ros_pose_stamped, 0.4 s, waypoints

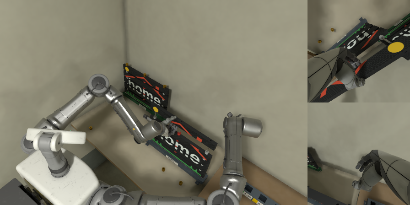R 716 -446 431, 6 45 -89, 99 -14 0, 39, tips 14 23 134, 25 79 135, 7 79 135, -11 43 71. L 665 -166 342, 99 -15 0, 0 0 100, 40, tips 14 -22 134, 25 -78 135, 6 -79 135, -11 -79 131. Base. Camera -131 -519 1270, 62 39 -68, 56 -83 4
right_pose: {position: {x: 0.7162, y: -0.4461, z: 0.4306}, orientation: {x: -0.734, y: -0.638, z: -0.175, w: 0.153}}
right_gripper: {position: 0.0393}
right_thumb: {thumb_x: 0.0141, thumb_y: 0.0231, thumb_z: 0.1341}
right_index: {index_x: 0.0255, index_y: 0.0786, index_z: 0.1354}
right_middle: {middle_x: 0.0068, middle_y: 0.0786, middle_z: 0.1352}
right_ring: {ring_x: -0.0108, ring_y: 0.0434, ring_z: 0.0714}
left_pose: {position: {x: 0.6648, y: -0.1656, z: 0.3416}, orientation: {x: 0.537, y: 0.461, z: 0.460, w: 0.537}}
left_gripper: {position: 0.0399}
left_thumb: {thumb_x: 0.0139, thumb_y: -0.0222, thumb_z: 0.1339}
left_index: {index_x: 0.0251, index_y: -0.0781, index_z: 0.1353}
left_middle: {middle_x: 0.0061, middle_y: -0.0786, middle_z: 0.1355}
left_ring: {ring_x: -0.0110, ring_y: -0.0789, ring_z: 0.1315}
base: {forward: 0.0000, left: 0.0000, turn_left: 0.000}

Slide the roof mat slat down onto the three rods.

right_pose: {position: {x: 0.6855, y: -0.3018, z: 0.4309}, orientation: {x: -0.734, y: -0.638, z: -0.175, w: 0.153}}
right_gripper: {position: 0.0396}
right_thumb: {thumb_x: 0.0136, thumb_y: 0.0232, thumb_z: 0.1343}
right_index: {index_x: 0.0255, index_y: 0.0788, index_z: 0.1354}
right_middle: {middle_x: 0.0068, middle_y: 0.0794, middle_z: 0.1351}
right_ring: {ring_x: -0.0108, ring_y: 0.0434, ring_z: 0.0721}
left_pose: {position: {x: 0.6644, y: -0.1654, z: 0.3424}, orientation: {x: 0.536, y: 0.461, z: 0.459, w: 0.538}}
left_gripper: {position: 0.0254}
left_thumb: {thumb_x: 0.0139, thumb_y: -0.0582, thumb_z: 0.1219}
left_index: {index_x: 0.0233, index_y: -0.0582, index_z: 0.1303}
left_middle: {middle_x: 0.0063, middle_y: -0.0673, middle_z: 0.1313}
left_ring: {ring_x: -0.0110, ring_y: -0.0727, ring_z: 0.1304}
base: {forward: 0.0000, left: 0.0001, turn_left: 0.000}
